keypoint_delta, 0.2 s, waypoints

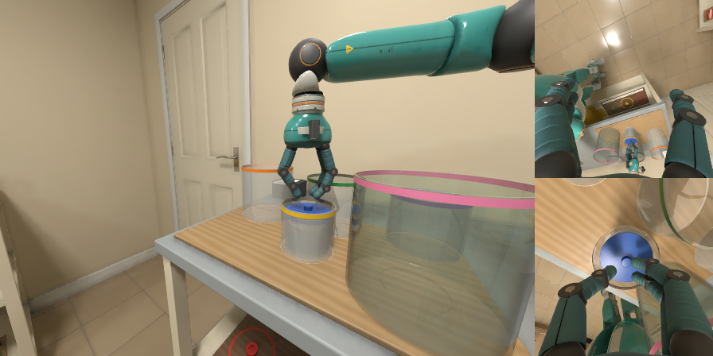R 79 89 350, 2 100 0, 100 -2 8, 20, tips 0 -19 145, 12 18 146, -12 18 146. L -380 -185 -18, 0 100 0, -51 0 86, 126, tips 0 75 145, 12 -74 147, -12 -74 147. Base. Head -35 10. Camera 1085, 0 18 98, 100 0 0

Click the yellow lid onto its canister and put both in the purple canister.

R500457500504501500495501500t500500500i500501500m500500500 L500500500 B500500500
